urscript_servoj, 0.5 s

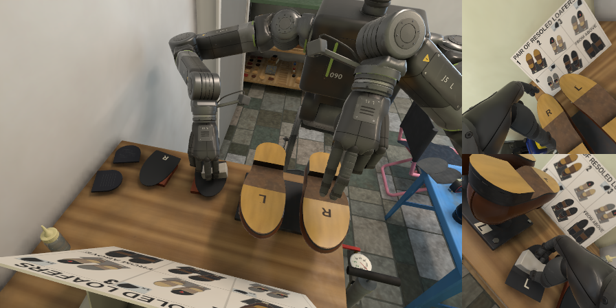R joints 44 70 -39 119 66 -62 18, 460 -291 35, 0 1 -100, 91 41 0, 18, tips 16 28 125, 24 62 126, 7 61 125, -9 41 65, -21 39 58. L joints 91 7 -56 91 45 -111 63, 530 -19 231, 0 0 -100, -100 0 0, 96, tips 15 12 123, 23 -106 124, 6 -106 125, -10 -40 66, -21 -39 60. Torso joints 225. Base. Camera 907 -87 578, -68 -23 -70, -36 93 4
servoj([0.7732, 1.2222, -0.6857, 2.0698, 1.1539, -1.0870, 0.3155]) # right
rq_move(208) # right
set_thumb([0.016, 0.028, 0.125]) # right
set_index([0.024, 0.062, 0.126]) # right
set_middle([0.007, 0.061, 0.125]) # right
set_ring([-0.009, 0.041, 0.065]) # right
set_little([-0.021, 0.039, 0.058]) # right
servoj([1.5902, 0.1195, -0.9836, 1.5957, 0.7920, -1.9417, 1.0965]) # left
rq_move(0) # left
set_thumb([0.015, 0.012, 0.123]) # left
set_index([0.023, -0.106, 0.124]) # left
set_middle([0.006, -0.106, 0.125]) # left
set_ring([-0.010, -0.040, 0.066]) # left
set_little([-0.021, -0.039, 0.060]) # left
set_torso([0.225])
set_base([0.000, 0.000, 0.0000])

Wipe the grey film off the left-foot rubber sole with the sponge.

servoj([0.7843, 1.2588, -0.6593, 1.9730, 1.2569, -1.0668, 0.1851]) # right
rq_move(248) # right
set_thumb([0.015, 0.033, 0.125]) # right
set_index([0.024, 0.059, 0.125]) # right
set_middle([0.006, 0.058, 0.125]) # right
set_ring([-0.010, 0.041, 0.065]) # right
servoj([1.5911, 0.1177, -0.9843, 1.5919, 0.7915, -1.9405, 1.0954]) # left
set_little([-0.021, -0.039, 0.061]) # left
set_base([0.000, 0.000, 0.0002])
